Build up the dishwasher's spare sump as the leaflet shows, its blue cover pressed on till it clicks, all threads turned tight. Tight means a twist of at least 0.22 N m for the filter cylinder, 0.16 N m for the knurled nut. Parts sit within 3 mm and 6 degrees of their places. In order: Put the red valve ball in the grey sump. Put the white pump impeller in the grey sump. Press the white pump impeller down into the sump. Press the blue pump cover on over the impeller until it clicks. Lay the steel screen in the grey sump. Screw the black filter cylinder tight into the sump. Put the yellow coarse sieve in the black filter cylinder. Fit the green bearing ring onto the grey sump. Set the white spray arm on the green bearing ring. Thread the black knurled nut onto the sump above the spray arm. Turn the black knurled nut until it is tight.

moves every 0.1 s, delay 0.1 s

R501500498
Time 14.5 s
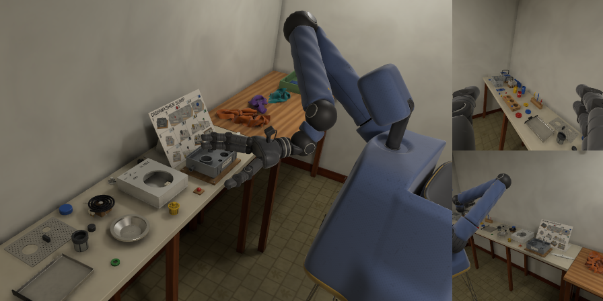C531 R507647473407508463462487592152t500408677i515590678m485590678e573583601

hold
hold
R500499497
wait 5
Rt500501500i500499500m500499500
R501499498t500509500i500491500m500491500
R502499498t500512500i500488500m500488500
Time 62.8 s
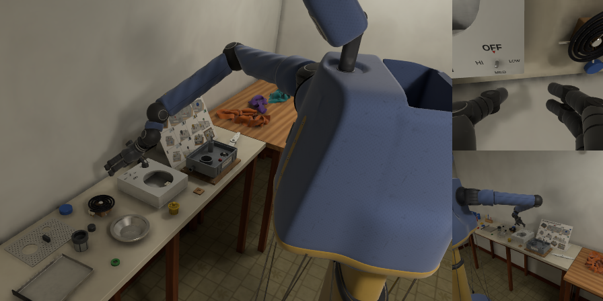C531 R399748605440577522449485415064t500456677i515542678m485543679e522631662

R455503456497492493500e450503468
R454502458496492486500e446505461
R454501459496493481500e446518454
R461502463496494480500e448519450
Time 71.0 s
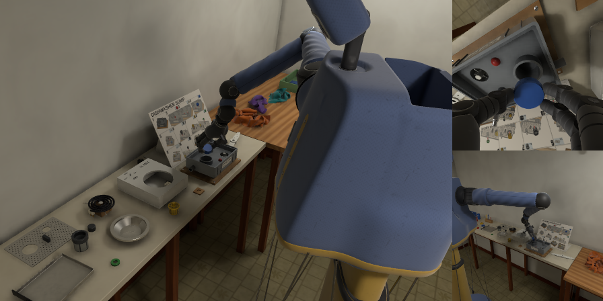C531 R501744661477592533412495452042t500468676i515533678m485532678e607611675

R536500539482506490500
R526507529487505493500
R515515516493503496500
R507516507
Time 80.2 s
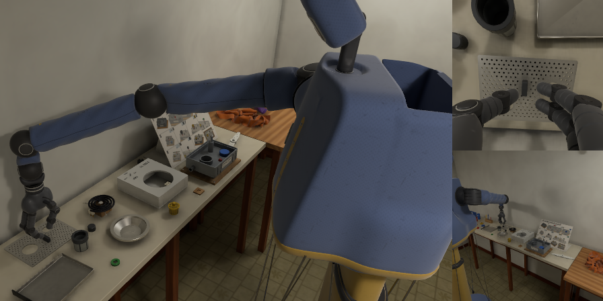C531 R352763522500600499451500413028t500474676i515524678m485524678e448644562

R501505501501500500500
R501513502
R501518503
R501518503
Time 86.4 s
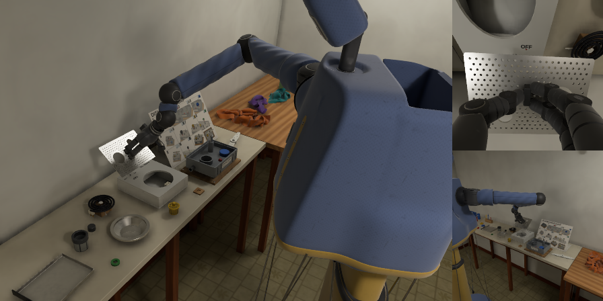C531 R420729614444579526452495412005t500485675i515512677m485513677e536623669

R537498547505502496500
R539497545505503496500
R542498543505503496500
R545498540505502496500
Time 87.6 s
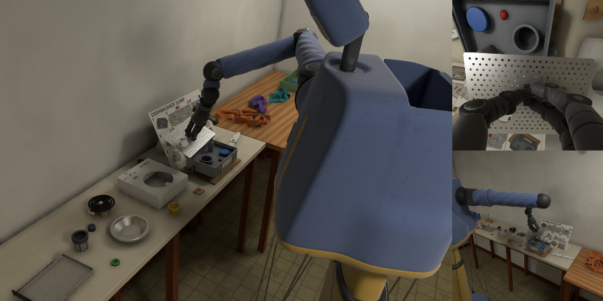C531 R483729661479594525450511414005t500485675i515512677m485513677e596614677

R548497520483501484500
R540499517487501489500
R530503512491500493500
R520504507495500495500
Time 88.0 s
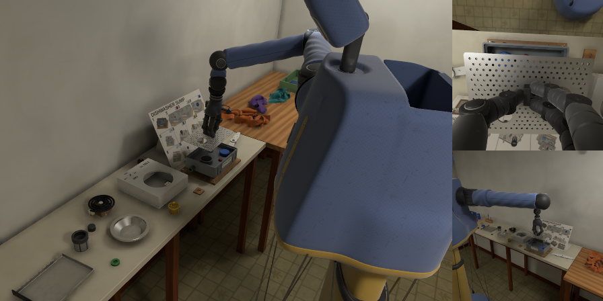C531 R503730669498600503450501413005t500485675i515512677m485513677e607612675

R509502502
Re501504499
hold
hold
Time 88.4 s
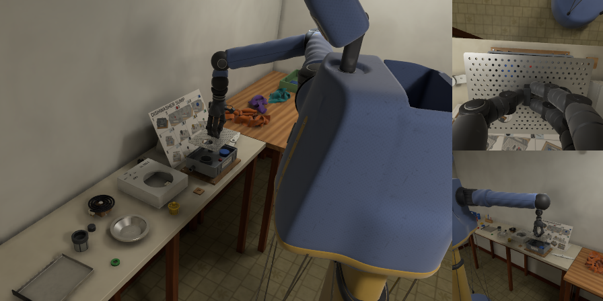C531 R507731670501600500450500413005t500485675i515512677m485513677e609612675

hold
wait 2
R499498498
hold
hold
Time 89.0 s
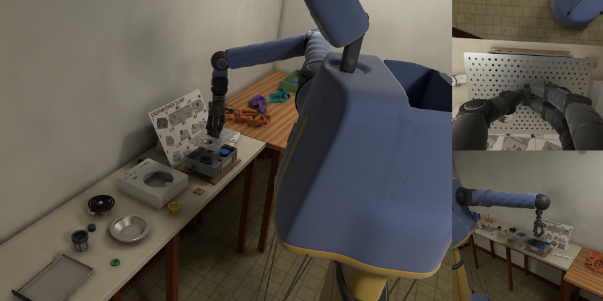C531 R506731670501600500450500413005t500485675i515512677m485513677e609613675

hold
R502506498499500502500
R504516498498501504500
R504522499498501503500
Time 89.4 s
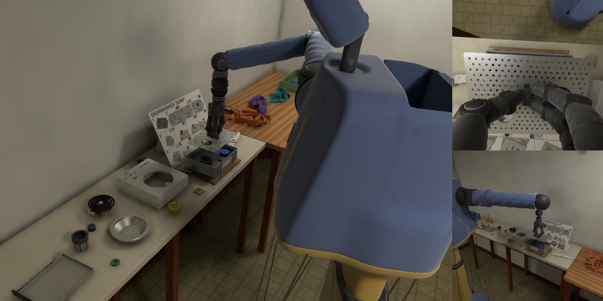C531 R506732670500600499450499413005t500485675i515512677m485513677e609613675

R502524499
R500525499
R500524499
R501521498
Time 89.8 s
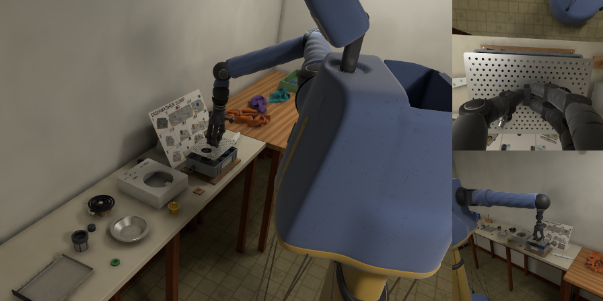C531 R507745670498600497450497414005t500485675i515512677m485513677e607613675

R501516498
R501508499
hold
hold
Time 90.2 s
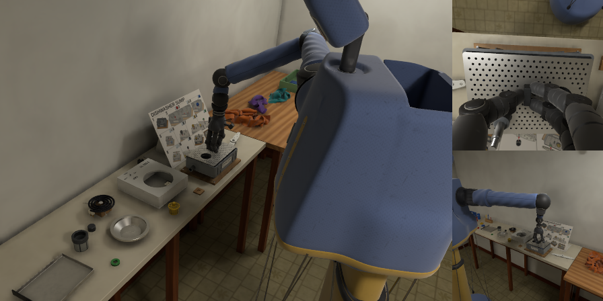C531 R507751669498600497449497414005t500485675i515513677m485513678e604614676

hold
R502498499499499501500
R503499499
R503500499499499501500
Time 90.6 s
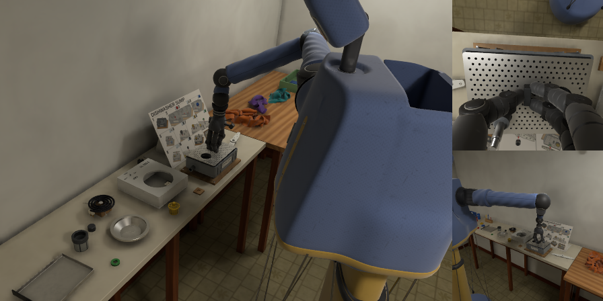C531 R507751670497600497450495413005t500485675i515513677m485513678e605613676

R501501498
R501502499
R501503499
R501502499
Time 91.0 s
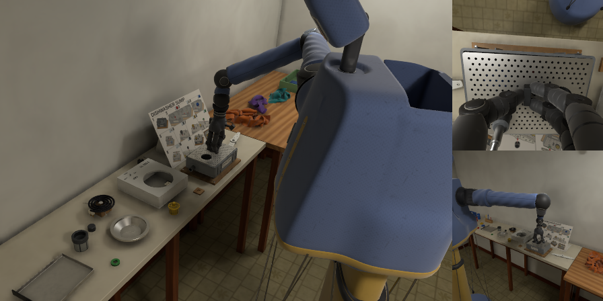C531 R507753670496600496451494413005t500485675i515513677m485513678e605613676

R501501498
R501500498
R501500499
R500499499
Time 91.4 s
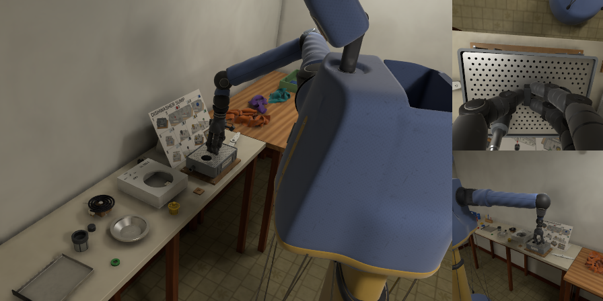C531 R507754669496600496451494413005t500485675i515513677m485513678e605613676

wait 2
R501498499t500525487i500480490m500479490
R501497499t500509496i500493497m500493497
R501496499t500499500i500501500m500501500
R501494499t500498500i500502500m500502500
R501487498t500497500i500503500m500503500
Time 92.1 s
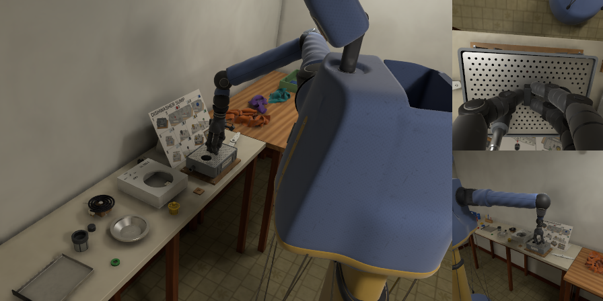C531 R507754669496600496451494413008t500484676i515514678m485514678e605613676

R500479497t500497500i500504500m500503500
R492474495502499501500t500487500i500513500m500513500
R480473491505496502500t500480501i500521500m500521500
R463483483511492506500t500474501i500526500m500527500
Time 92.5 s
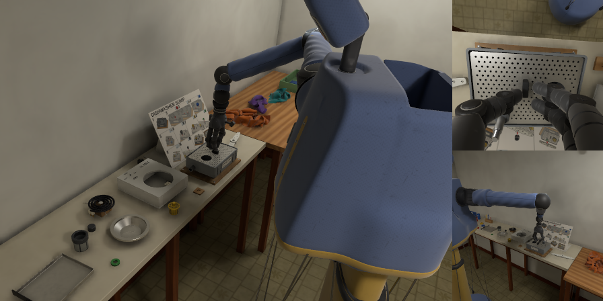C531 R506747669495600497451495413018t500479676i515519678m485519678e607612675

R449495478517489510500i500521500m500521500
R444501475522488513500
R444501474524487515500
R445501473523487516500t500498500e462510502
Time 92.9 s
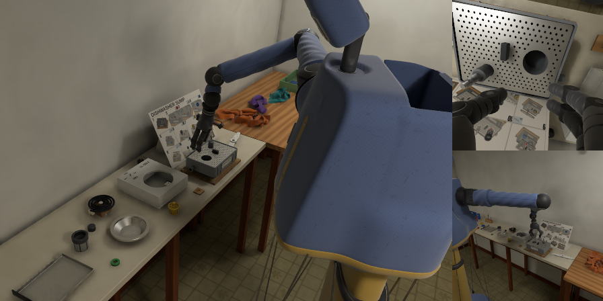C531 R489743663485598514462507408066t500455677i515543678m485543678e595615677

R446501473521487516500e461509500
R447500472515487512500e459507498
R448500470509487506500e458509498
R450501465505487503500
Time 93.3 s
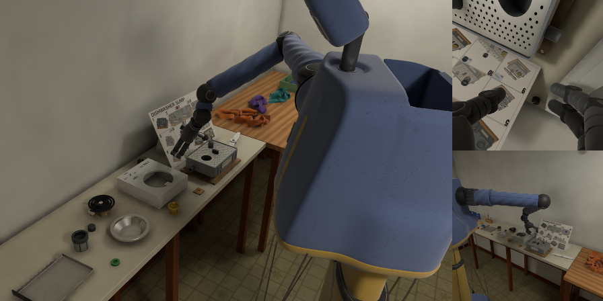C531 R461744652459583538478532408071t500452677i515546678m485546678e577619677

R454502459503487501500
R459500454502487500500
R465500450502487499500e458508491
R471500446501487499500e460506490
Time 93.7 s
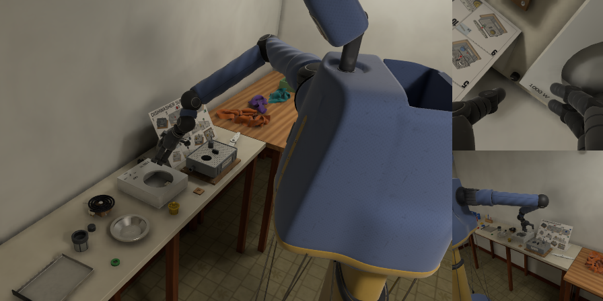C531 R439745636451580534495537407072t500452677i515546678m485546678e556623674

R474500443501487499500e460506489
R477500442502487499500e460507487
R477500442502487500500e460506485
R477500442501487500500
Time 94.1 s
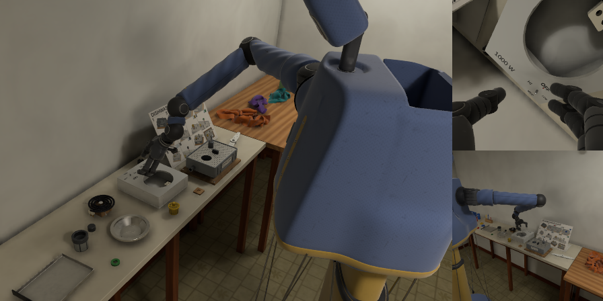C531 R428746615447580527512539409072t500452677i515546678m485546678e537626669

R478500443502487500500
R479500443502487500500e462507479
R479500442502487500500e462506479
R478500442502487500500e462506477
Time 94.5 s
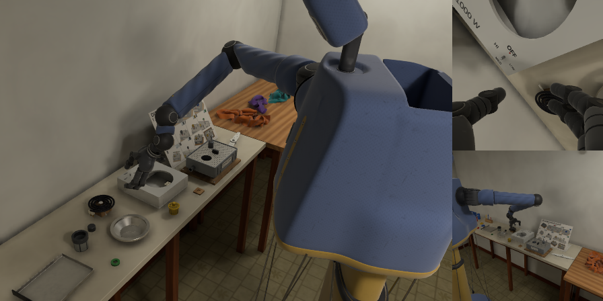C531 R416747588442580518531542415072t500452677i515546678m485546678e519629661

R477500442502487498500e460505475
R477499443501487492500e454499467
R476499443500487486500e450497460
R476498444500488481500e449499455
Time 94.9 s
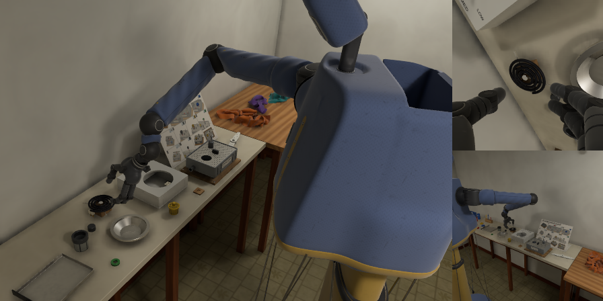C531 R407747566442581510547543423072t500452677i515546678m485546678e499631648

R478499446500488478500e448498448
R479498450501489478500
R480499453502489479500
R481499454502490480500
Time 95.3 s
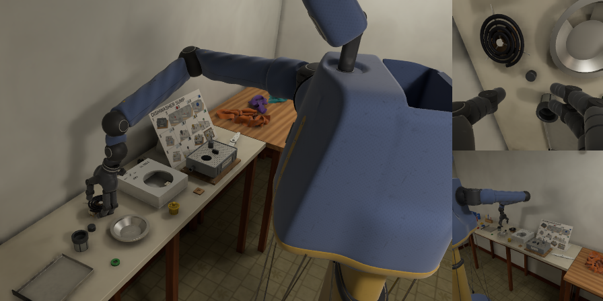C531 R396748540470595500573523435072t500452677i515546678m485546678e476629626

R482500455502490483500
R484502459502491486500
R488508470502494491500
R493510482501496496500e487506469
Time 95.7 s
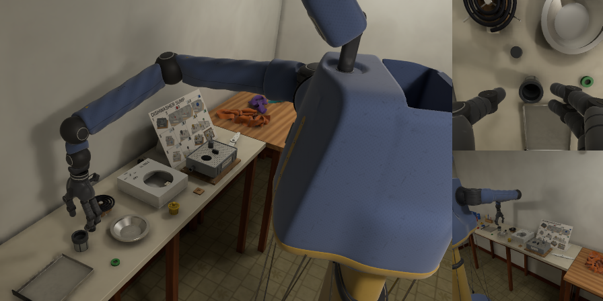C531 R388749522496600499585503447072t500452677i515546678m485546678e458628600

R499506493e494503486
hold
hold
R500499499500500500500
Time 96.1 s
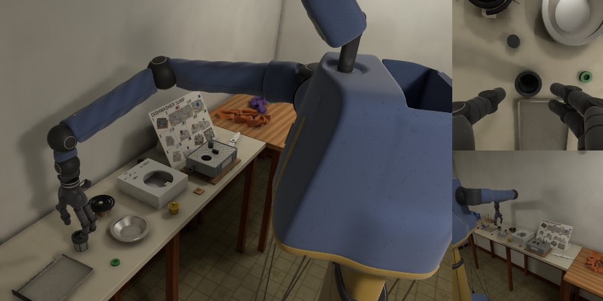C531 R386752517500600500587500451072t500452677i515546678m485546678e455629592

R500499498
hold
R501501499
R502508501
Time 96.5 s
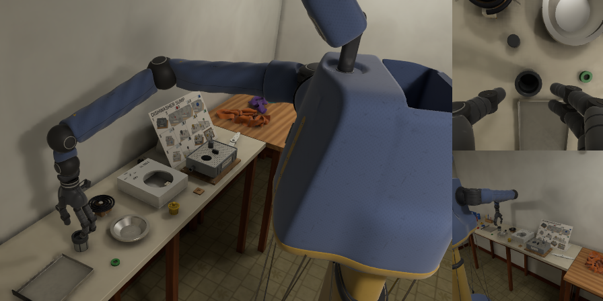C531 R386752517500600500587500451072t500452677i515546678m485546678e455629592

R502515502
R502519502
R502519500
R502515500
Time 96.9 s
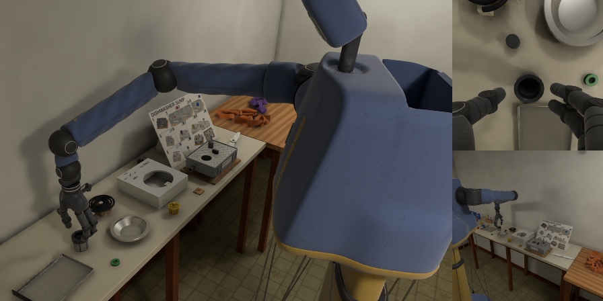C531 R386758518500600500587500451072t500452677i515546678m485546678e455633591

R502510499
hold
R501500499
hold
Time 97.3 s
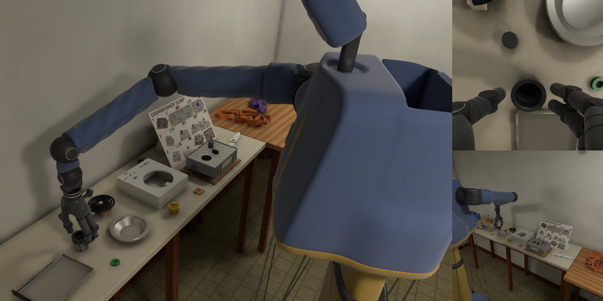C531 R386764518500600500587500451072t500452677i515546678m485546678e455636590

hold
Rt500505500i500495500m500495500
hold
Rt500505500m500495500
Rt500505500i500495500m500495500
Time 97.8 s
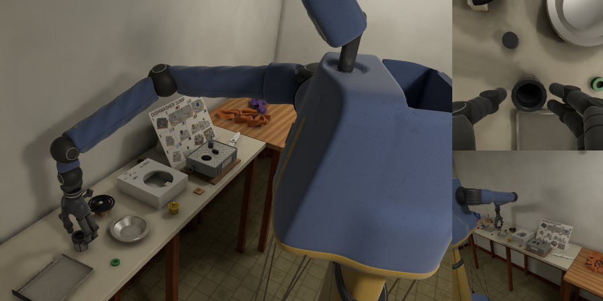C531 R386764518500600500587500451066t500455677i515543678m485543678e455636591

Rt500505500i500495500m500495500
Rt500505500m500495500
Rt500505500i500495500m500495500
Rt500506500i500495500m500495500
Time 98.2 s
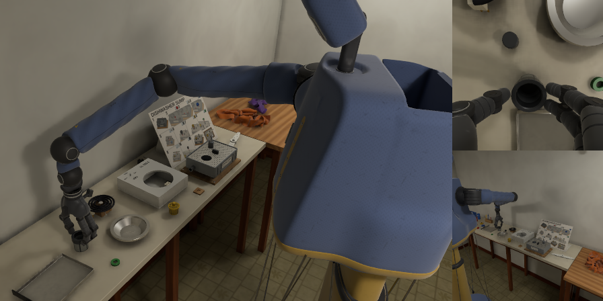C531 R386764518500600500587500451055t500461677i515538678m485538678e455636591

Rt500501500m500495500
Rt500504499i500498500m500498500
Rt500509498i500495499m500495499
Rt500514496i500492498m500492498
Rm500491498
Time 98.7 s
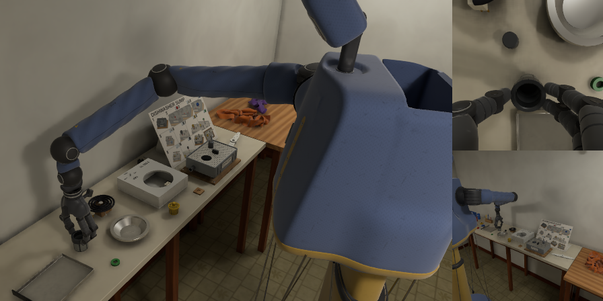C531 R386764518500600500587500451051t500463677i515536678m485536678e455636591

Rt500513497i500490498m500490498
hold
hold
R501489499
R502478500500499501500
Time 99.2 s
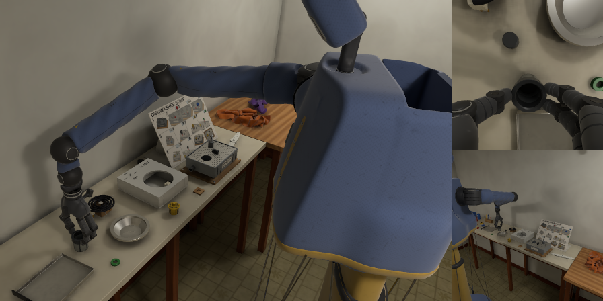C531 R386764518500600500587500451049t500464676i515536678m485536678e455636591

R505467504500496505500
R510461511500492509500
R515458522500489514500e522472551
R519462532501487518500
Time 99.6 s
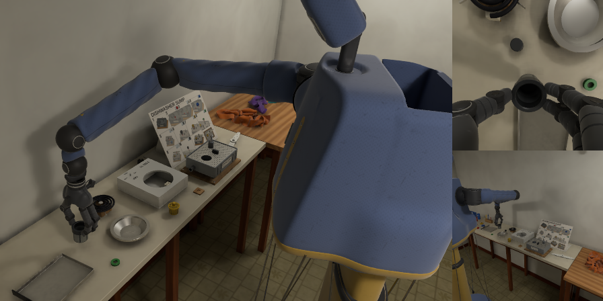C531 R387754520495600500589505454049t500464676i515536678m485536678e458629600

R522470540503487521500
R522480544505487522500e543485562
R523489548508487522500e545488556
R524493552511488521500e549497555
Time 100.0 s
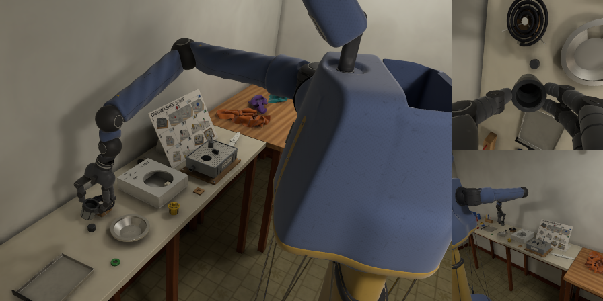C531 R395739534467594500591532472049t500464676i515536678m485536678e475619626

R525498556513488517500e552502552
R524499558515488511500
R523499557516489504500
R522499556515490499500e540492530
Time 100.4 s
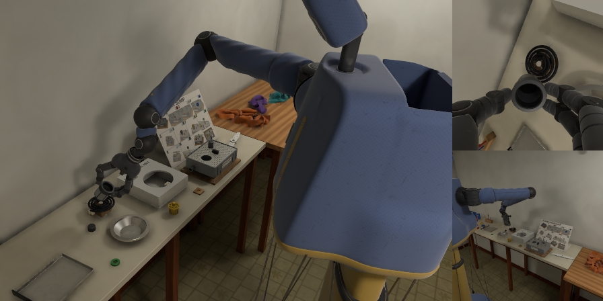C531 R406737561441580508581559501049t500464676i515536678m485536678e496617647

R522499556515490497500e539489527
R522499556515490496500e540491525
R522499556516490495500e539494524
R521498556515490495500e541493522
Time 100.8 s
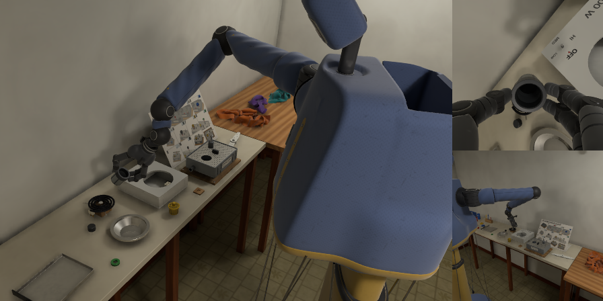C531 R414737583441579515580555523049t500464676i515536678m485536678e513613659

R522499557515490494500e544499523
R523499557515490494500
R525498554515491494500e548509519
R529498552515491493500e549510518
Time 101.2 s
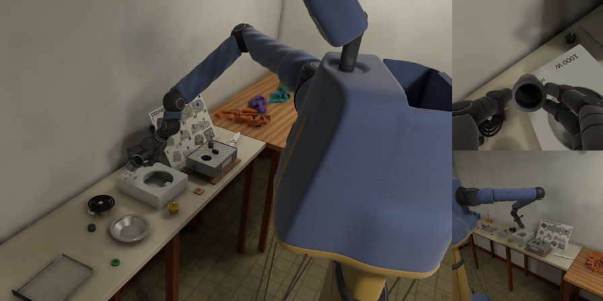C531 R425737612445580525578538549049t500464676i515536678m485536678e532612668

R535498549514490492500e552506516
R540498545513490491500e551502515
R547499539512490490500e551501510
R551498533511490489500e550499509
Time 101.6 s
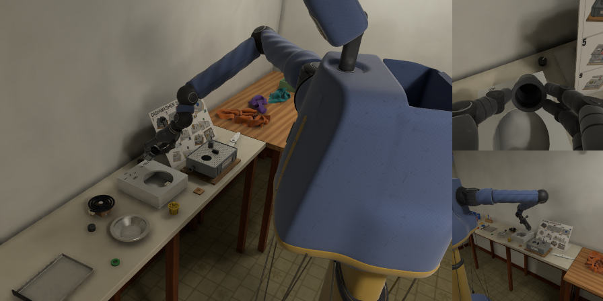C531 R440737634450580533572517567049t500464676i515536678m485536678e554614674

R554498527506489484500
R555498523499488478500
R555498522492487474500
R556498521488487472500
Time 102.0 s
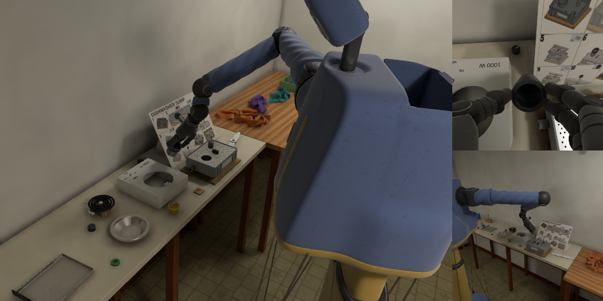C531 R464737646464588531560496580049t500464676i515536678m485536678e576614677

R554498520486487475500
R549498518486488480500
R541500514489490486500
R531504509493492491500
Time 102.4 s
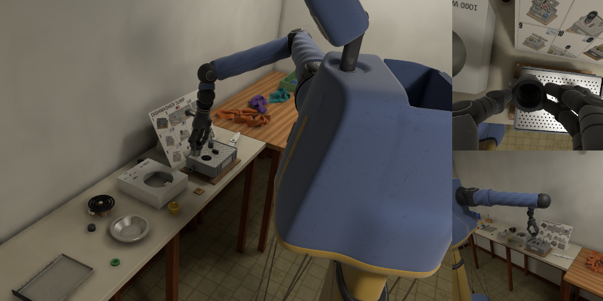C531 R487738655491599508541496591049t500464676i515536678m485536678e592615677

R519505505496495495500
R508502502
hold
hold
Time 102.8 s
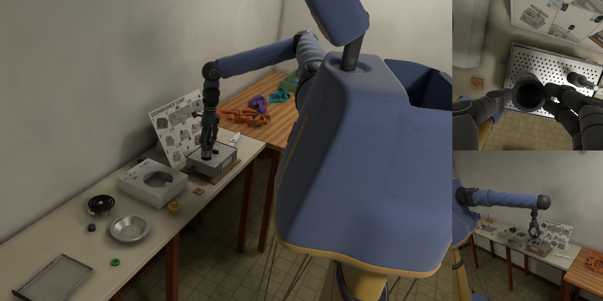C531 R497740657499600501533500594049t500464676i515536678m485536678e597616677

R501499498500494499500
R501500499500487498500
R501502499500485498500m500489498
R501505499500487499500
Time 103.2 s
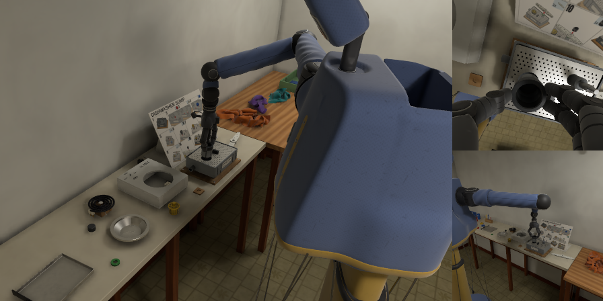C531 R497740657500600500524500597049t500464676i515536678m485536678e595616677

R501511499500492500500
R502517499
R502519499500500500500
R501519498
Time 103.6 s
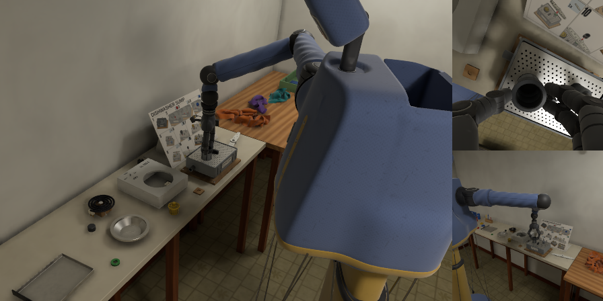C531 R497745657501600500512500599049t500464676i515536678m485536678e593616677

R501515499
R502512499
R501506498
hold
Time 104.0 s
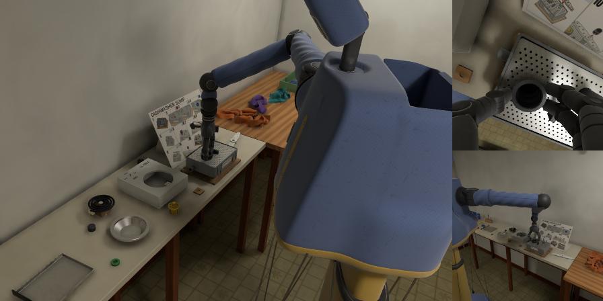C531 R497753657502600500512500599049t500464676i515536678m485535678e589616677

hold
R502499499500514500500t500516496i500486497m500486496
R501499499500528500500t500517496i500485497m500485496
R501499499500538500500m500485496
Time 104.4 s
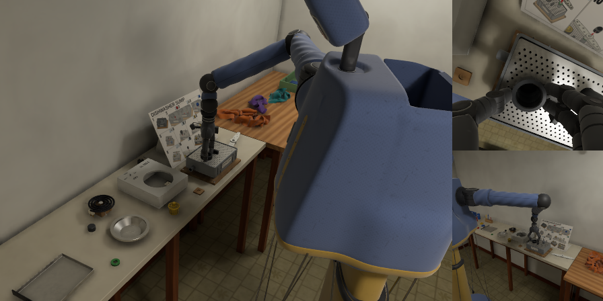C531 R497754657501600500520500598049t500464676i515536678m485535678e589616677

R501499499500545500500t500518495
R501499499500547500500
R501499499501547500500
R502499499501547500500
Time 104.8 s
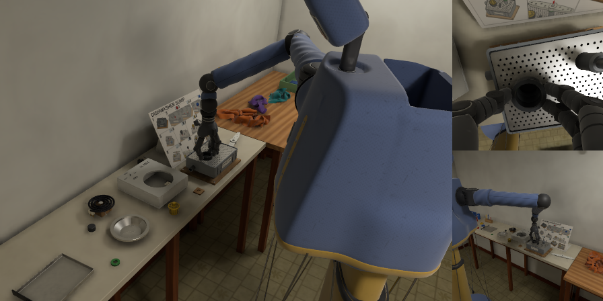C531 R496754657502600499568499574048t500464676i515535678m485535678e589616677

R502499499501547500500
R502499500500547500500
R502498500500547500500
R503498500500547500500
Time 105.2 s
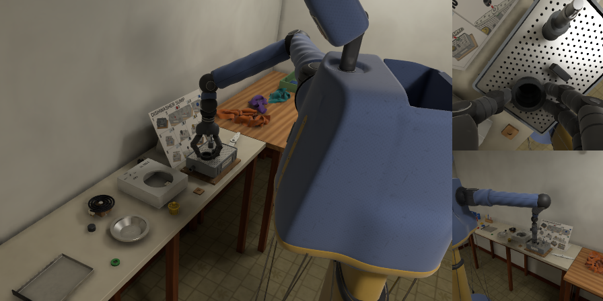C531 R496754658501600499600499503048t500464677i515535678m485534678e589616677

R503499500501547500500
R503499499501547500500
R503498499500547500500
R503498500500547500500
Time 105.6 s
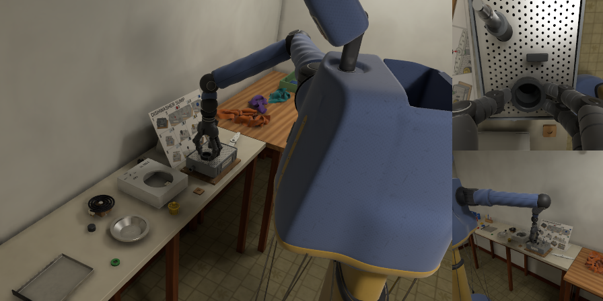C531 R496754658501600499583499445048t500463677i515534678m485534678e590616677

R503499499500547500500
R504498499500548500500
R504498499500547500500
R504498499500547500500
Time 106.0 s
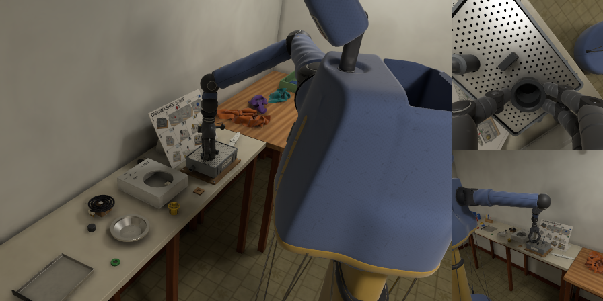C531 R496754658500600499527499404048t500463677i515534678m485534678e590616677

R504498498500547500500
R504498498500547499500
R504498498500547499500
R504498497500547500500
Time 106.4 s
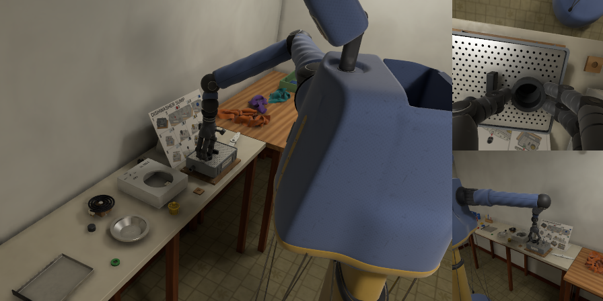C531 R497754658500600499458499409048t500463677i515534678m485534678e591616677

R504498497501547500500
R504498497501547500500
R503498497500547500500
R503498496500547500500
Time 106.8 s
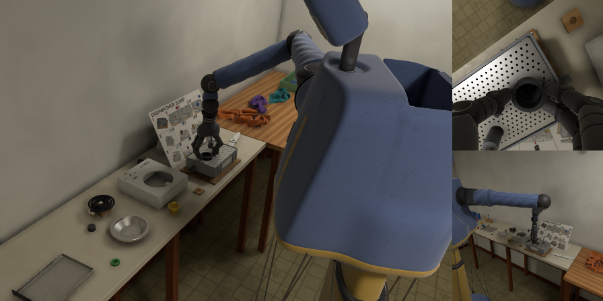C531 R497754658500600500409500459048t500464676i515535678m485535678e591616677

R502498496500545500500
R502498497500541500500
R502498497500536500500
R501498497500532499500
